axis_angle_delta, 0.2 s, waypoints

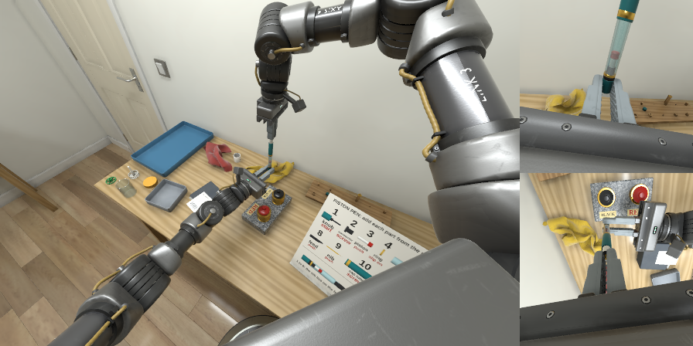R 597 -239 359, 1 -1 -100, -65 76 -1, 4. L 598 -237 194, 43 -90 0, -90 -43 0, 12. Base. Head -20 48. Camera 124 -27 749, 63 -23 -74, -34 -94 0

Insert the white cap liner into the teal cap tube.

right position: 0.0 0.0 0.0; rotation: -0.03 -0.12 0.99 0.4; gripper: 0.0
left position: 0.0 0.0 0.0; gripper: 0.0
base: 0.0 0.0 0.0
